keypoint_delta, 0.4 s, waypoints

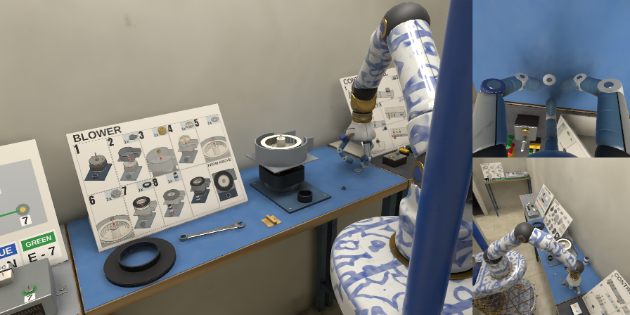R 370 508 1078, -1 100 0, -15 0 99, 33, tips 0 -25 132, 21 12 132, -21 12 133. Base. Camera 1351, -3 39 92, 100 7 0

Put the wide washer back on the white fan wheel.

R499523494501500498499499507t500500500i500500500m500500500 B500500500
